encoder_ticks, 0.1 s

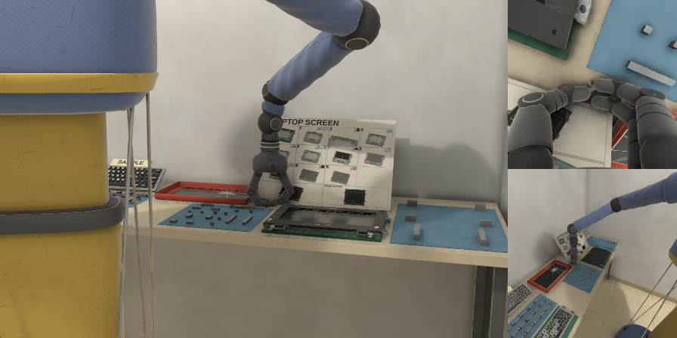R joints 57 58 -84 82 -65 -14 25, 705 -541 -9, 0 0 -100, 9 100 0, 2, tips 0 -15 158, 15 12 159, -15 9 159. Torso joints 916. Base. Camera -1107 -268 442, 98 -12 -18, -12 -99 0
2694,2711,1095,2981,1312,1891,2329,2,0,-15,158,15,12,159,-15,9,159,916,0,0,2048

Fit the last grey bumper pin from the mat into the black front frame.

2693,2712,1095,2983,1312,1890,2330,0,0,-14,158,15,10,160,-15,8,159,915,0,0,2048
